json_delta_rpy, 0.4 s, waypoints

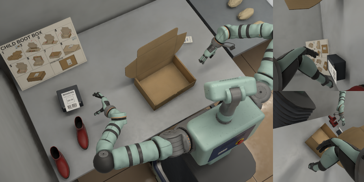R 427 -260 143, 0 -5 -100, -8 100 -5, 48, tips 12 9 104, 18 69 105, 4 69 105. L 479 423 152, 46 60 -66, -87 45 -20, 81, tips 13 11 103, 18 -88 105, 3 -90 105. Base. Camera -154 592 1696, 35 -23 -91, -49 -87 3

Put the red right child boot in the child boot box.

{"right": {"position": {"x": 0.1, "y": -0.1, "z": -0.4}, "grip": 0.60, "thumb": {"thumb_x": 0.0, "thumb_y": -0.2, "thumb_z": 0.0}, "index": {"index_x": -0.1, "index_y": -0.4, "index_z": 0.0}, "middle": {"middle_x": -0.5, "middle_y": -0.5, "middle_z": -0.1}}, "left": {"position": {"x": -46.7, "y": 59.0, "z": -33.2}, "rotation": {"roll": 11.7, "pitch": 7.1, "yaw": 15.2}, "thumb": {"thumb_x": 0.1, "thumb_y": -0.6, "thumb_z": -0.2}, "index": {"index_x": 0.0, "index_y": -0.6, "index_z": -0.3}, "middle": {"middle_x": 0.1, "middle_y": 0.4, "middle_z": 0.5}}}
